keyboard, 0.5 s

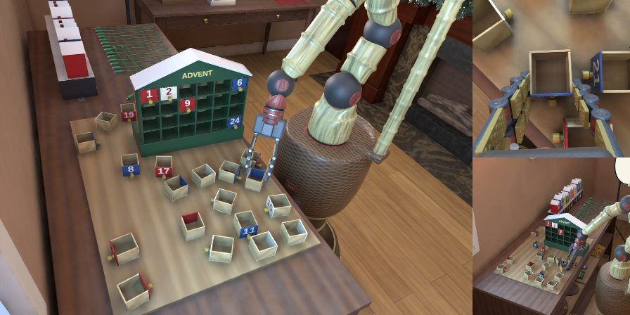R 147 728 786, -13 91 -40, -95 0 30, 49. Camera 778, 7 65 76, 99 -11 0

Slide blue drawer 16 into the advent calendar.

> a13 r52 s5 i5 e20 l5 x6
